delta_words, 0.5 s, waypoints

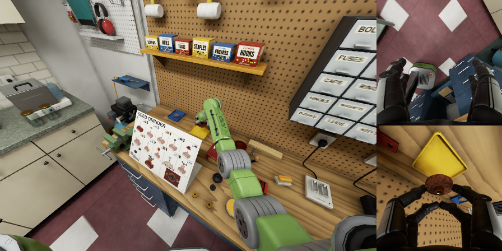R 94 572 688, -13 84 53, -97 0 -23, 47, tips 19 -31 147, 18 32 146, -18 7 140, -18 -7 140. L -671 548 34, 0 100 0, -19 0 98, 126, tips 18 74 147, 18 -74 147, -18 -74 147, -18 74 147. Base. Head -2 42. Camera 685, 0 67 75, 100 0 0

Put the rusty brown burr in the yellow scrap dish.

R left 8 down 53 away 18 tipaway 1 cw 1 close 15t500521494i500472491m500498499r500501500 L down 1 B500500500
